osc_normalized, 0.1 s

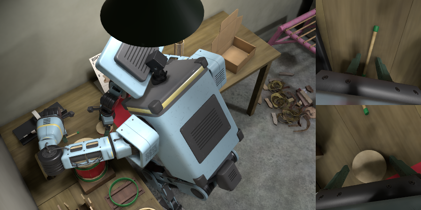R 404 185 28, 16 26 -95, 85 -52 0, 110. L 523 362 22, 0 0 -100, -93 36 0, 40. Base. Camera -479 705 1531, 40 -44 -81, -76 -65 -3

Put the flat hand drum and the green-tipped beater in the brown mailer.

[-0.003, 0.002, -0.009, 0.000, 0.000, 0.000, -0.99, 0.001, 0.003, -0.013, 0.000, 0.000, 0.000, 0.27, 0.000, 0.000, 0.000]
